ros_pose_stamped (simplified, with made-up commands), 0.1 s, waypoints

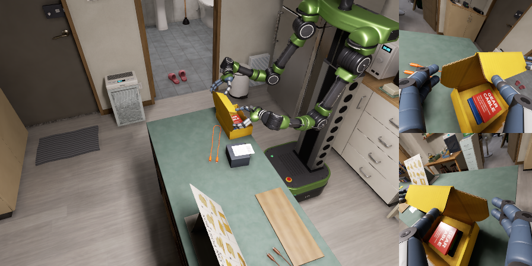R 661 -182 1034, 72 54 -43, 47 -84 -27, 96, tips 0 -58 145, 12 56 147, -12 56 147. L 659 96 1034, 73 -53 -43, -45 -85 27, 97, tips 0 57 145, 12 -57 147, -12 -56 147. Base. Camera 1232 1171 2064, -22 -69 -69, -95 32 -2
right_pose: {position: {x: 0.6610, y: -0.1819, z: 1.0342}, orientation: {x: -0.834, y: -0.142, z: -0.475, w: 0.243}}
right_gripper: {position: 0.0962}
right_thumb: {thumb_x: 0.0000, thumb_y: -0.0576, thumb_z: 0.1453}
right_index: {index_x: 0.0115, index_y: 0.0556, index_z: 0.1468}
right_middle: {middle_x: -0.0115, middle_y: 0.0557, middle_z: 0.1468}
left_pose: {position: {x: 0.6588, y: 0.0961, z: 1.0336}, orientation: {x: 0.836, y: -0.135, z: 0.476, w: 0.238}}
left_gripper: {position: 0.0967}
left_thumb: {thumb_x: 0.0000, thumb_y: 0.0575, thumb_z: 0.1453}
left_index: {index_x: 0.0115, index_y: -0.0565, index_z: 0.1468}
left_middle: {middle_x: -0.0115, middle_y: -0.0561, middle_z: 0.1470}
base: {forward: 0.0000, left: 0.0000, turn_left: 0.000}

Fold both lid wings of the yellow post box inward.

right_pose: {position: {x: 0.6731, y: -0.1783, z: 1.0347}, orientation: {x: -0.782, y: -0.228, z: -0.496, w: 0.301}}
right_gripper: {position: 0.0943}
right_thumb: {thumb_x: 0.0000, thumb_y: -0.0561, thumb_z: 0.1455}
right_index: {index_x: 0.0115, index_y: 0.0551, index_z: 0.1468}
right_middle: {middle_x: -0.0115, middle_y: 0.0560, middle_z: 0.1468}
left_pose: {position: {x: 0.6705, y: 0.0925, z: 1.0339}, orientation: {x: 0.786, y: -0.223, z: 0.496, w: 0.295}}
left_gripper: {position: 0.0953}
left_thumb: {thumb_x: 0.0000, thumb_y: 0.0564, thumb_z: 0.1455}
left_index: {index_x: 0.0115, index_y: -0.0560, index_z: 0.1462}
left_middle: {middle_x: -0.0115, middle_y: -0.0565, middle_z: 0.1470}
base: {forward: 0.0004, left: 0.0007, turn_left: 0.000}
